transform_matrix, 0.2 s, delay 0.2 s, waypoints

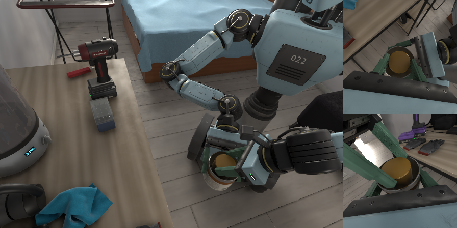R 542 -99 782, 91 22 -34, 23 -97 -2, 84. L 533 -102 827, -9 -52 -85, -98 18 -1, 56. Camera 832 -164 1276, -63 -24 -74, -45 89 9
right matrix: 0.339 0.230 0.912 0.542 0.060 -0.973 0.223 -0.099 0.939 -0.021 -0.344 0.782; gripper: 0.084
left matrix: -0.159 -0.983 -0.087 0.533 -0.832 0.181 -0.524 -0.102 0.531 -0.011 -0.847 0.827; gripper: 0.056

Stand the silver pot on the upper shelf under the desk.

right matrix: 0.339 0.230 0.912 0.541 0.059 -0.973 0.223 -0.099 0.939 -0.021 -0.344 0.782; gripper: 0.074
left matrix: -0.159 -0.983 -0.089 0.534 -0.833 0.182 -0.523 -0.102 0.530 -0.009 -0.848 0.824; gripper: 0.046
